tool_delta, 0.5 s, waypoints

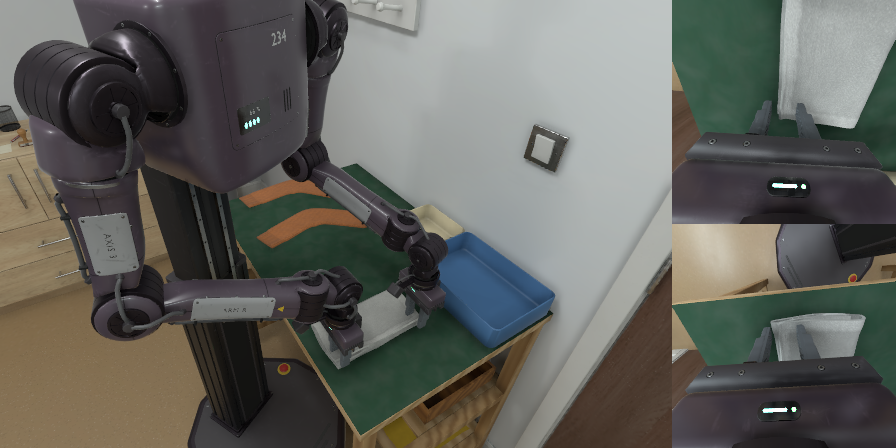R 13 772 536, 0 100 0, -51 0 86, 35. L 199 771 641, 0 100 0, -51 0 86, 35. Base. Camera 803, 0 61 79, 100 -1 0

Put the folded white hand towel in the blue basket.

R502493473500500531504 L499494473500500531505 B500500500
